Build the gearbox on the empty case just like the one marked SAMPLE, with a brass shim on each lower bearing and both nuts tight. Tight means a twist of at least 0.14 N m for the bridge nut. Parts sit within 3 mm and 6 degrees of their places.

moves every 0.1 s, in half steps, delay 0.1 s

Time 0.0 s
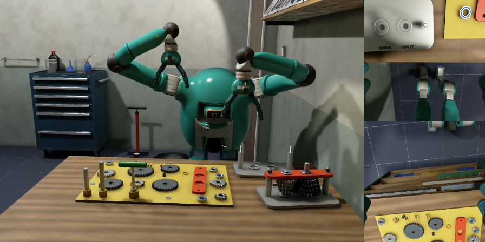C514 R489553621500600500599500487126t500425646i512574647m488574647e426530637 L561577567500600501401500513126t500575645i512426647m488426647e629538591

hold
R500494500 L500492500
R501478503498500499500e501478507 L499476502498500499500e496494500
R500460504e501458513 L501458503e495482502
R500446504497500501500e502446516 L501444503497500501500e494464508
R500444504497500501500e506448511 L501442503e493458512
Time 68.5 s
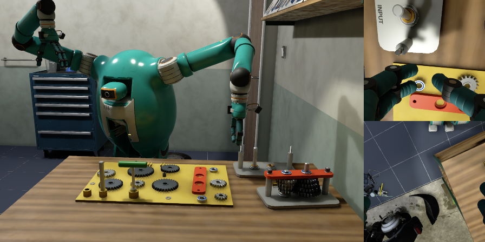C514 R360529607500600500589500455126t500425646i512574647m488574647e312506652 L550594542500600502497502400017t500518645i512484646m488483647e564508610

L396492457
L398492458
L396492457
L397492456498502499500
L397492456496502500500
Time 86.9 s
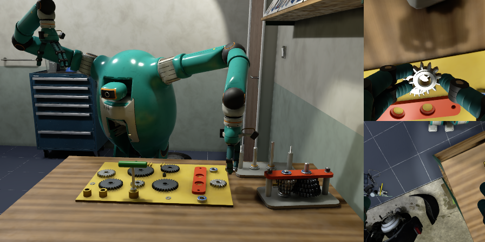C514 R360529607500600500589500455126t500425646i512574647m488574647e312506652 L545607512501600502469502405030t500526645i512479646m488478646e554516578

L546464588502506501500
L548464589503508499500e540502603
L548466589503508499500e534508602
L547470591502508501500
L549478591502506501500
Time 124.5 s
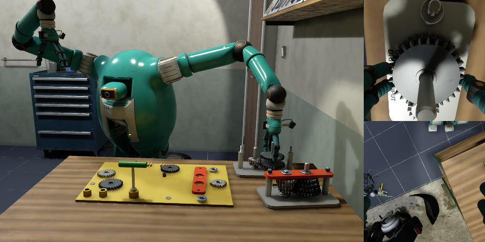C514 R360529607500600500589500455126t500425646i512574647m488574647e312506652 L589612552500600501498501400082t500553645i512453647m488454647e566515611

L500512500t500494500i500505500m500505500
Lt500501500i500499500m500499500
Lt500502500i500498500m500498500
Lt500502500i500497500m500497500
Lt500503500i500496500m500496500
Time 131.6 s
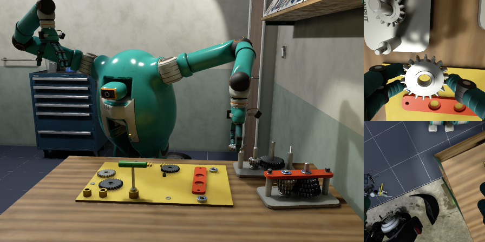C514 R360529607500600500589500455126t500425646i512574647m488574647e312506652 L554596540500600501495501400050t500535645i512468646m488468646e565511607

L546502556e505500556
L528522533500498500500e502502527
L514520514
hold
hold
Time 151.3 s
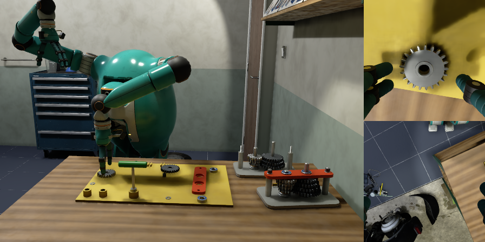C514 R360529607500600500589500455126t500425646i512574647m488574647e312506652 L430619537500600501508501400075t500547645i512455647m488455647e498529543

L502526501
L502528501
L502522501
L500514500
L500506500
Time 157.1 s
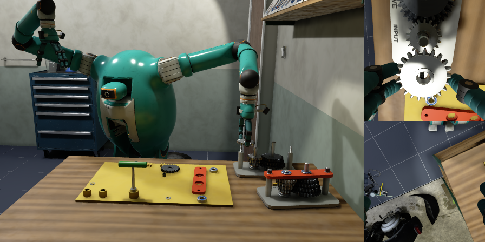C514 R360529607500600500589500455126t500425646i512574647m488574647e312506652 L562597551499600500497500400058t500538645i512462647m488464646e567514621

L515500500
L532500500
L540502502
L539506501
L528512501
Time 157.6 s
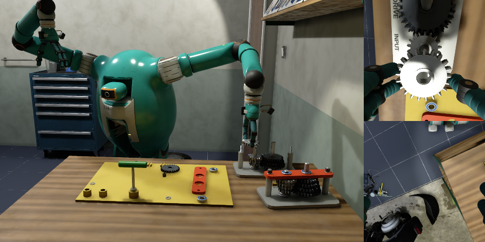C514 R360529607500600500589500455126t500425646i512574647m488574647e312506652 L568597552499600500497500400058t500538645i512462647m488464646e567514622

L513516501
L504516500
L500514500
hold
hold
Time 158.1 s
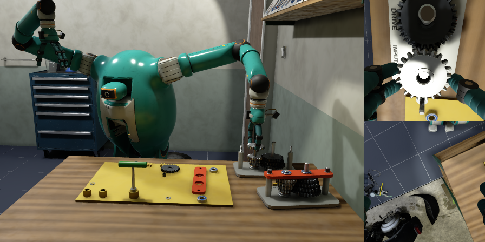C514 R360529607500600500589500455126t500425646i512574647m488574647e312506652 L572601552500600500497500400058t500538645i512462647m488464646e567514620

hold
L502512501e503508499
L502524501
L500524500
L500518500
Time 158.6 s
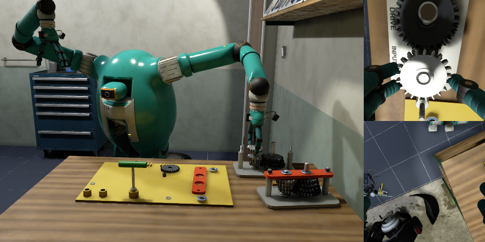C514 R360529607500600500589500455126t500425646i512574647m488574647e312506652 L572604552499600500497500400058t500538645i512462647m488464646e567515619

L500514500
L500514500t500487498i500512498m500509499
L500510500t500496500i500504500m500503500
Lt500501500i500499500m500499500
Lt500502500i500498500m500498500
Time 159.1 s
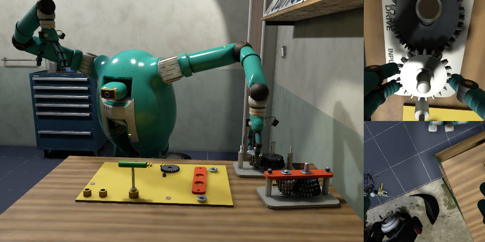C514 R360529607500600500589500455126t500425646i512574647m488574647e312506652 L572609552500600500497500400059t500538646i512462647m488463647e567516617

Lt500503500i500497500m500497500
Lt500504500i500496500m500496500
Lt500505500i500495500m500494500
Li500497500m500496500
Lt500502500i500499500
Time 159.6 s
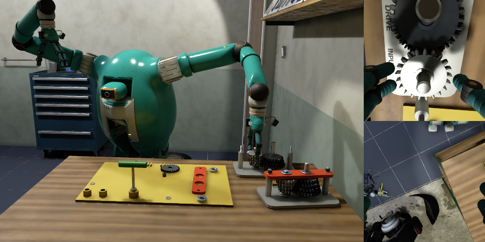C514 R360529607500600500589500455126t500425646i512574647m488574647e312506652 L572609552500600500497500400070t500544646i512456647m488457647e567516617

hold
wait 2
L496478500
L487458501t500504500i500496500m500495500
L454464501t500505500i500495500
L419484497
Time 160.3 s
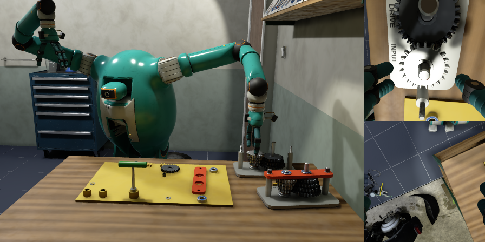C514 R360529607500600500589500455126t500425646i512574647m488574647e312506652 L570603552500600500497500400076t500547646i512454647m488454647e567515619

L400500496m500498500
L398510495
L398516495500498500500e497502466
L398518495e498506458
L398518497500500500500
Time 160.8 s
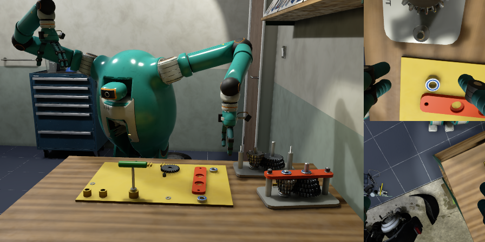C514 R360530607500600500589500455126t500425646i512574647m488574647e312506652 L543605551500600500498500400081t500550646i512451647m488452647e566513614

L399518498
L399522498
L398520495
L398520495
L400522496500498500500
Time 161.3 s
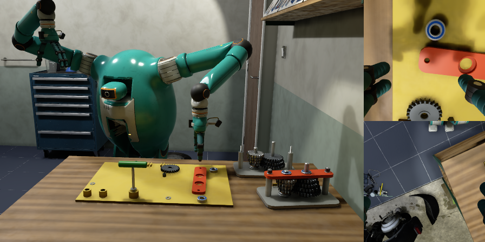C514 R360529607500600500589500455126t500425646i512574647m488574647e312506652 L515610550500600501498501400081t500550646i512451647m488452647e562513597

L402526496
L406528496
L427528498
L455526499
L478516500
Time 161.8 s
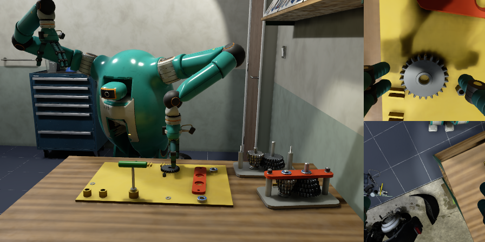C514 R360529607500600500589500455126t500425646i512574647m488574647e312506652 L493617550501600501499501400081t500550646i512451647m488452647e551518574

hold
hold
hold
L500512500
L500526500e492504488
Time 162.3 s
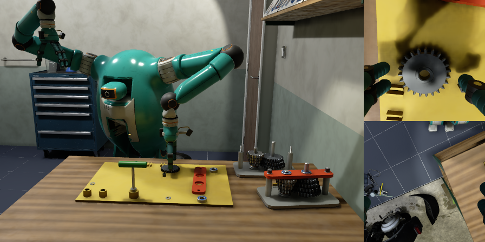C514 R360529607500600500589500455126t500425646i512574647m488574647e312506652 L491619550500600501499501400081t500550646i512451647m488452647e549519571

L502528501e490506487
L500520500e493506491
L500512500e496502494
hold
L500504500t500494500i500504500m500505500
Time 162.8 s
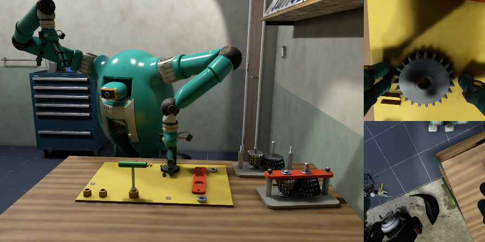C514 R360529607500600500589500455126t500425646i512574647m488574647e312506652 L491624550500600502499502400081t500550646i512451647m488451647e547520568

hold
Li500505500m500505500
Li500505500m500505500
Li500505500m500505500
Li500505500m500505500
Lt500497500i500505500m500506500
Lt500496500i500505500
Lt500496500i500505500m500505500
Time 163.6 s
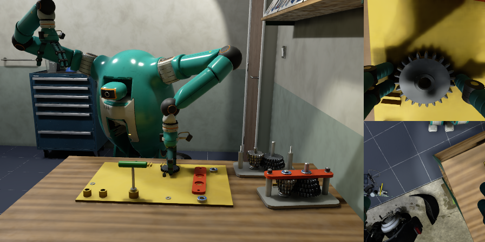C514 R360529607500600500589500455126t500425646i512574647m488574647e312506652 L491624550500600502499502400071t500545646i512456646m488457646e547520568

Lt500501500i500505501m500505501
Lt500501500i500505501m500501501
Li500505500
Li500505500
hold
Li500501500
Lt500493500i500505500m500505500
Lt500486499i500510499m500510499
Lt500482498i500514498m500514499
hold
Lt500483497i500516497m500516498
hold
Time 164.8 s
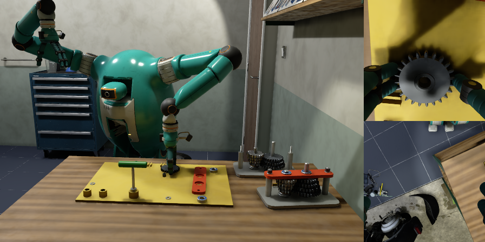C514 R360529607500600500589500455126t500425646i512574647m488574647e312506652 L491624550500600502499502400064t500543645i512462646m488460646e547520568

Li500516498
hold
L501498498
L501488498
L509466499
L523442501
L547430502
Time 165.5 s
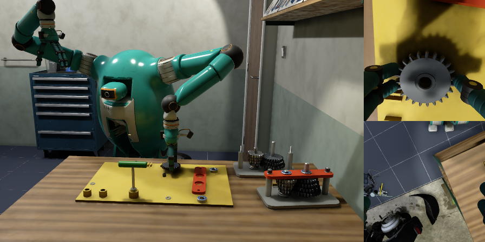C514 R360529607500600500589500455126t500425646i512574647m488574647e312506652 L492619550500600501499501400064t500543645i512463647m488461646e549519570

L575434503
L595444505
L604456504
L607464503e536498597
L607468503
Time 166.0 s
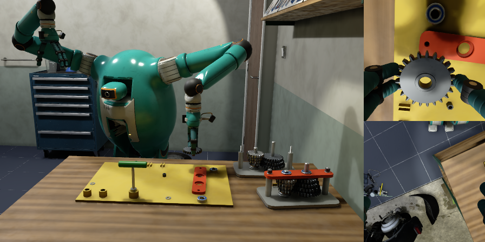C514 R360529607500600500589500455126t500425646i512574647m488574647e312506652 L515604550500600501499501400064t500543645i512463647m488461646e562514595

L607470503
L609472504500502500500
L609472504e509504562
L607472503e507508552
L607472503e503504540
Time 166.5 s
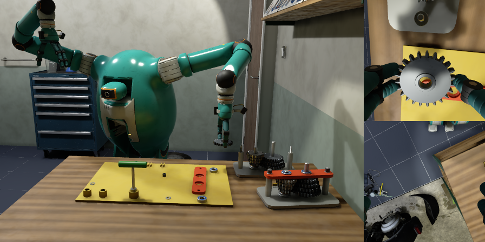C514 R360529607500600500589500455126t500425646i512574647m488574647e312506652 L544596551500600500498500400064t500543645i512463647m488461646e567514616

L608470501e500502530
L608470501e501502520
L607474503e502504512
L607482503500502500500e502504501
L607492503e502504490
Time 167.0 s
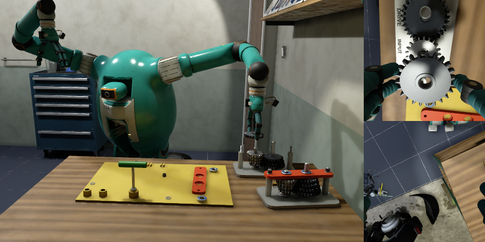C514 R360529607500600500589500455126t500425646i512574647m488574647e312506652 L574589551500600500498500400064t500543645i512463647m488461646e567515624

L590506502e501506483
L560520501e502508484
L530524500
L512512498
hold
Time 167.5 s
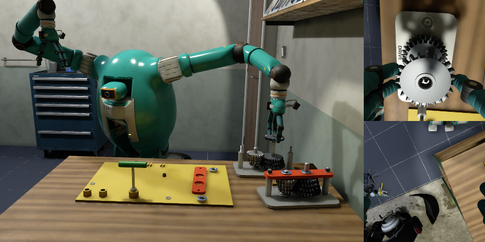C514 R360529607500600500589500455126t500425646i512574647m488574647e312506652 L591593552500600500497500400064t500543645i512463647m488461646e568517620

hold
hold
L498504504
L498508506
L498512504
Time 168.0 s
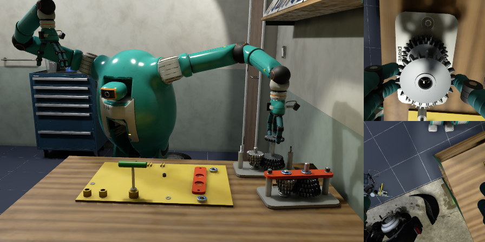C514 R360529607500600500589500455126t500425646i512574647m488574647e312506652 L591594552500600500497500400064t500543645i512463647m488461646e568517620

L497512501
L498506499
hold
hold
hold
L498522499
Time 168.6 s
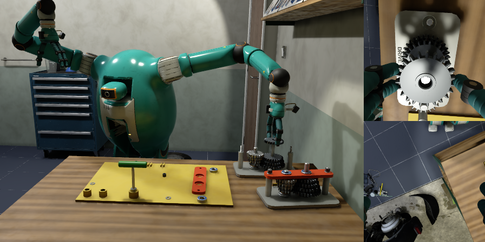C514 R360529607500600500589500455126t500425646i512574647m488574647e312506652 L591596552500600500497500400064t500543645i512463647m488461646e568517620

L496544498
L496548498e497496477
L496540498
L500532500
L500524500t500486499i500511499m500510499
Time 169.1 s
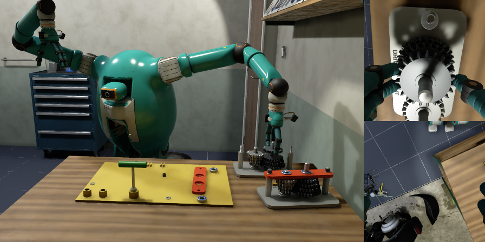C514 R360530607500600501589500455126t500425646i512574647m488574647e312506652 L590606552500600501497501400064t500543645i512463647m488461646e567517616

L500514500t500495500i500504500m500503500
Lt500501500i500499500m500499500
Lt500502500i500498500m500498500
Lt500503500i500497500m500497500
Lt500504500i500496500m500496500
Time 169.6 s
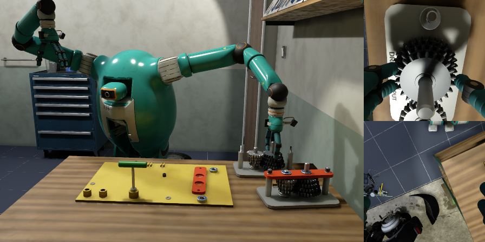C514 R360529607500600500589500455126t500425646i512574647m488574647e312506652 L590609552500600500497500400069t500546645i512461647m488459647e567517614

Lt500504500i500492500m500494500
Lt500501500i500494500
Lm500497500
hold
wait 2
L500476500500498500500
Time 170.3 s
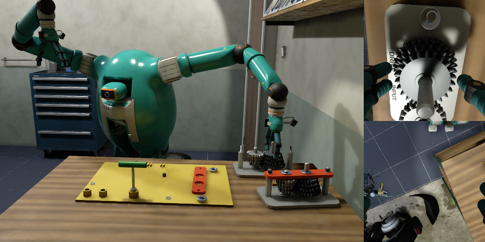C514 R360529607500600500589500455126t500425646i512574647m488574647e312506652 L590609552500600500497500400078t500548645i512454647m488453647e567517614

L498452499500494500500
L484432498500478500500
L467424491500462500500t500495500i500504500m500504500e498482521
L444438479500452500500t500493500i500506500m500506500e497486507
L422464470502450501500t500495500i500503500m500503500e495486491
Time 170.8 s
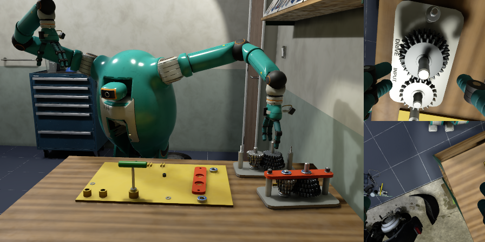C514 R360529607500600500589500455126t500425646i512574647m488574647e312506652 L587595551500600500513500401076t500547645i512454647m488454647e567514619

L408494466502452501500i500502500m500503500e495490476
L407512464500450500500t500496500i500505500m500505500e496494468
L409524465501450503500t500495500
L408530466503450503500t500495500i500505500m500505500
L410532467501450503500t500495500i500504500m500504500
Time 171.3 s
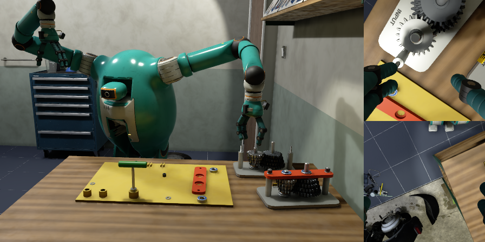C514 R360529607500600500589500455126t500425646i512574647m488574647e312506652 L563594542500600501556501417062t500540645i512461647m488461647e565511612

L410532465499450502500t500489498i500509499m500509499
L410532467500450500500t500501500i500501500m500501500
L410534467500450500500t500503500
L410538467499450502500t500505501
L414542467499450502500
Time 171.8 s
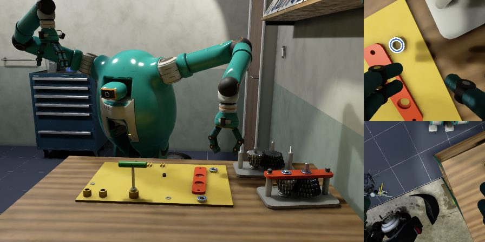C514 R360529607500600500589500455126t500425646i512574647m488574647e312506652 L539603533499600501587502451052t500535645i512466647m488465647e562512596

L420548469500452500500
L429552473498456499500
L451550482497470501500
L473542491499486502500
L491524496500494500500
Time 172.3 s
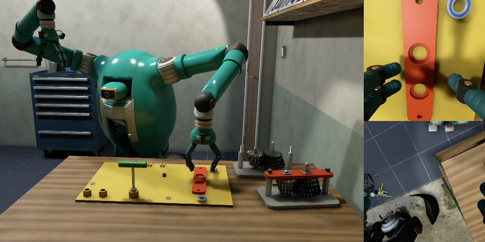C514 R360529607500600500589500455126t500425646i512574647m488574647e312506652 L519616526498600500599502488055t500537646i512464647m488464647e555517579

hold
hold
hold
L499512502
L499526502
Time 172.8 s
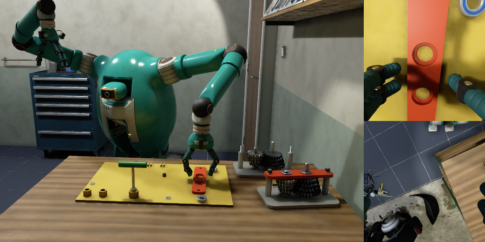C514 R360529607500600500589500455126t500425646i512574647m488574647e312506652 L518619526498600500600502491055t500537646i512464647m488464647e553519577

L500528500
L500520500
L500512500
hold
hold
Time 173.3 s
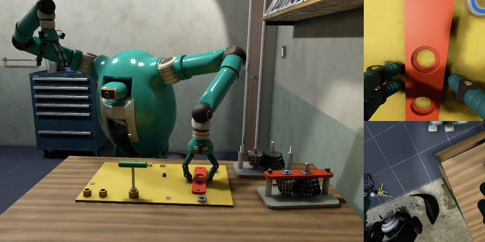C514 R360529608500600500589500455126t500425646i512574647m488574647e312506652 L518624526498600500600502491056t500537645i512464647m488464647e552520574

Lt500496500i500504500m500504500
Lt500495500i500505500m500505500
Lm500505500
Lt500495500i500505500m500505500
Lt500495500i500505500m500505500
Lt500495500i500505500m500505500
Lt500495500i500505500m500500499
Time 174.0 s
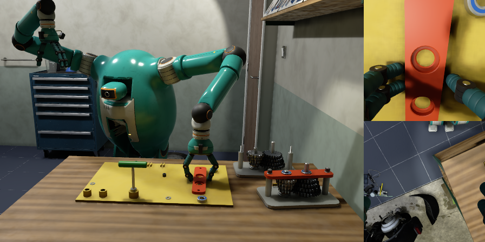C514 R360529607500600500589500455126t500425646i512574647m488574647e312506652 L518624526499600500600502491048t500535646i512468647m488470647e552520574

Lt500495500i500505500m500499500
Lt500495500i500505500
Lt500494500i500501500
Lt500497499i500502499m500502499
Lt500493498i500506499m500505499
Lt500490497i500509498m500508498
Lt500489498i500510498m500508499
Lt500489498i500510498
hold
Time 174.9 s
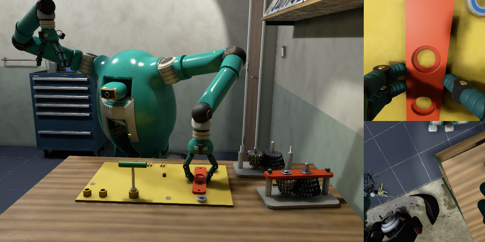C514 R360529607500600500589500455126t500425646i512574647m488574647e312506652 L518624526498600500600502491041t500531645i512472646m488472646e552520574

hold
L499496502
L501484503
L504460502
L507436503
L522420509
L541414517500502500500
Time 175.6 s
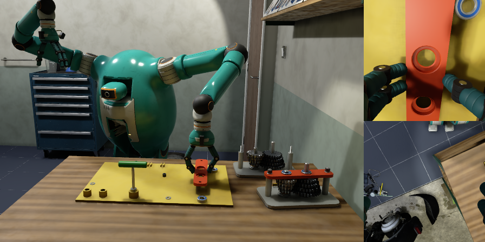C514 R360529607500600500589500455126t500425646i512574647m488574647e312506652 L519614526498600500600502490041t500530645i512472646m488472647e554518578

L559424524502518501500
L572436530502536501500e529488570
L580450533502552501500
L585460535500564500500
L591470537500570500500
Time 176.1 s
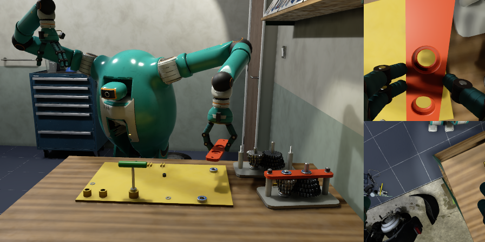C514 R360529607500600500589500455126t500425646i512574647m488574647e312506652 L537596534498600501592502461041t500530645i512472647m488472647e562513597

L591474537500572500500
L592478538503572499500e512502555
L592478538501572498500e510506549
L591480537500572500500e507506546
L592486538501572498500e505506541
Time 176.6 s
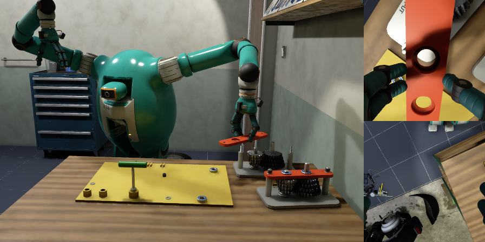C514 R360529607500600500589500455126t500425646i512574647m488574647e312506652 L562590544498600502549502413041t500530645i512472647m488472647e566512613

L591494537501570498500e504508532
L585504535500564500500e505508526
L559518524500544500500e504508512
L534526512501522498500e503508503
L514520503e501504498
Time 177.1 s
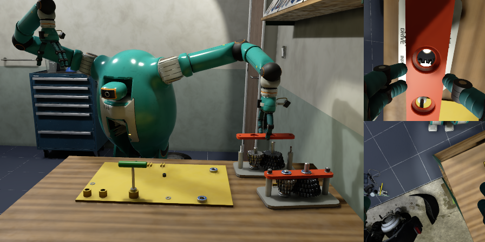C514 R360529607500600500589500455126t500425646i512574647m488574647e312506652 L582591552499600502499502400041t500530645i512472647m488472647e567514621

hold
hold
hold
L498508499497500501500
L499518497
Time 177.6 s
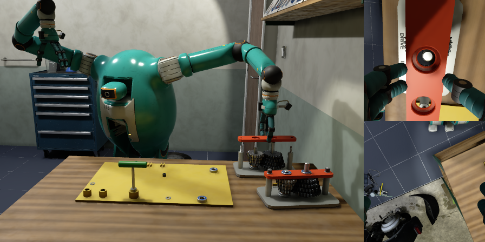C514 R360529607500600500589500455126t500425646i512574647m488574647e312506652 L583593552500600503497503400041t500530645i512472647m488472647e567515621

L499522497499500502500
L499518497499500502500
L500510500499500502500
hold
hold
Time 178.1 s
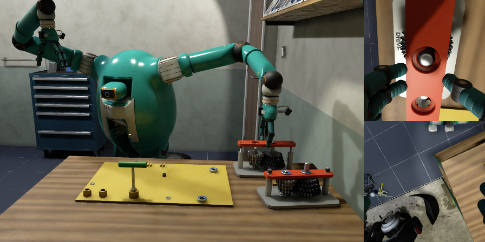C514 R360529607500600500589500455126t500425646i512574647m488574647e312506652 L583598552498600502497502400041t500530645i512472647m488472647e567516620

hold
L499500497
L501506498
L501510498
L500510500m500508498
L499510502
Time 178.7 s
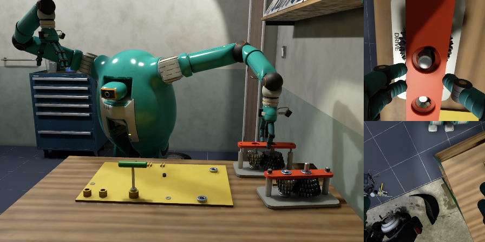C514 R360529607500600500589500455126t500425646i512574647m488574647e312506652 L583599552498600502497501400041t500530645i512472647m488472647e567516619

L500510500
L498510499
L500510500
L500510500
L500508500
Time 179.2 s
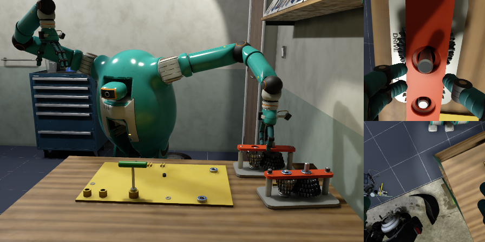C514 R360529607500600500589500455126t500425646i512574647m488574647e312506652 L583603552498600502497502400041t500531645i512472647m488472646e567516618

L500508500
L500510500
L500508500
hold
hold
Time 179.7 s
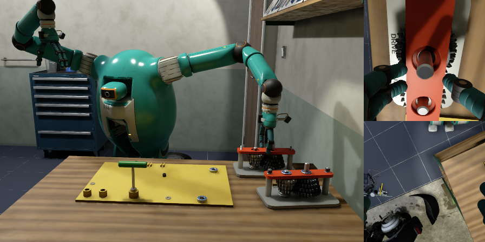C514 R360529607500600500589500455126t500425646i512574647m488574647e312506652 L583605552498600502497502400041t500531645i512472647m488472646e567516617

hold
L500500500t500495499i500505499m500504499
Lt500499500i500501500m500501500
Lt500501500i500498500m500498500
Lt500503500i500497500m500497500
Lt500504500i500496500m500496500
Lt500504500i500495500m500495500
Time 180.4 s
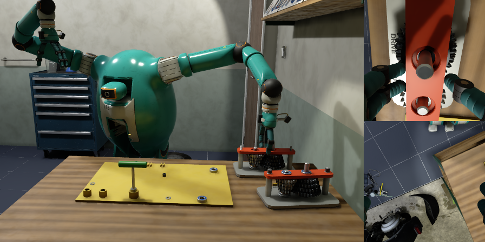C514 R360529607500600500589500455126t500425646i512574647m488574647e312506652 L583605552498600501497501400046t500533646i512470647m488469647e567516617

hold
Lt500501500
L500488500
L496464498e500500515
L481452483t500495500i500505500m500505500
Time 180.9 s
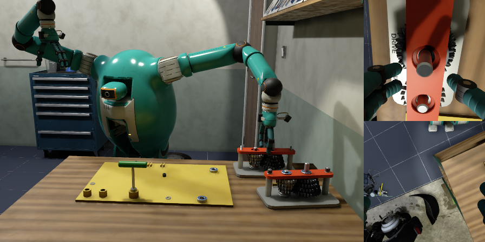C514 R360529607500600500589500455126t500425646i512574647m488574647e312506652 L583603552498600502497501400053t500536646i512465647m488465647e567516617

L457456456
L435474437t500495500i500505500m500505500
L428498427500502500500t500498500i500501500m500501500
L426514426t500494499i500504499m500504499e488504430
L426520426t500497500i500502500m500502500e484506424
